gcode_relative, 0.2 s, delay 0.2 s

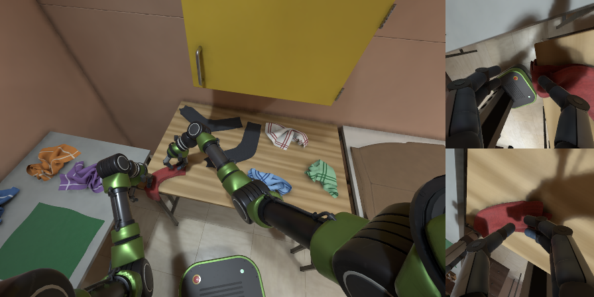R 582 141 823, -6 30 -95, 17 -94 -31, 14, tips 0 -16 146, 12 15 147, -12 15 146. L 483 287 812, -18 16 -97, 74 -63 -24, 61, tips 0 40 145, 12 -38 146, -12 -39 146. Base. Head -9 54. Camera 105 -10 1595, 57 -9 -82, -15 -99 0

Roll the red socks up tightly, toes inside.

T1 G91 G1 X0.0 Y0.0 Z0.0 A0.0 B0.0 C0.0 S14.6
T2 G91 G1 X0.0 Y0.0 Z0.0 A0.0 B0.0 C0.0 S61.8
